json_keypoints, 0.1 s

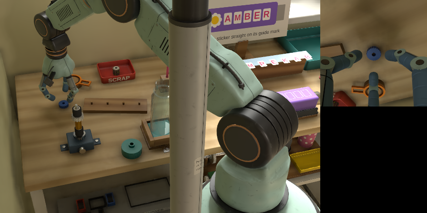R 593 158 51, 0 0 -100, 94 33 0, 44, tips 0 -30 147, 26 15 147, -26 15 147. Base. Camera -378 503 889, 60 -45 -66, -56 -83 5
{"arm": {"points": [593.7, 157.7, 170.8, 563.1, 147.0, 50.8, 623.6, 168.2, 50.7], "thumb": [0.0, -30.3, 146.7], "index": [26.2, 14.9, 146.6], "middle": [-25.7, 14.9, 146.5]}, "base": [0.0, 0.0, 0.000]}

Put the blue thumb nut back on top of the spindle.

{"arm": {"points": [592.7, 157.8, 165.4, 563.1, 147.2, 45.2, 623.8, 168.6, 45.6], "thumb": [0.0, -30.4, 146.7], "index": [26.5, 15.0, 146.6], "middle": [-26.3, 15.3, 146.5]}, "base": [0.0, -0.1, 0.000]}
